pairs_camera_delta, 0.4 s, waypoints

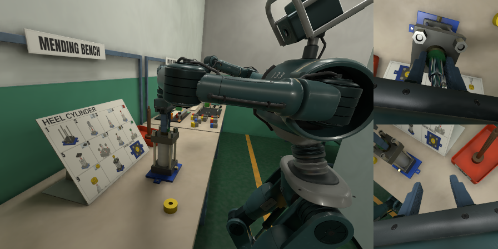R 7 -164 933, -58 81 -9, -52 -28 81, 49. L -84 13 718, -5 96 29, -24 27 -93, 33. Base. Camera 430, 5 -95 -30

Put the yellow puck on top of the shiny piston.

R: position x=+0 y=+0 z=+0 | L: position x=+1 y=-1 z=+0 grip=+14 | base forward=+0 left=+0 turn_left=+0.0
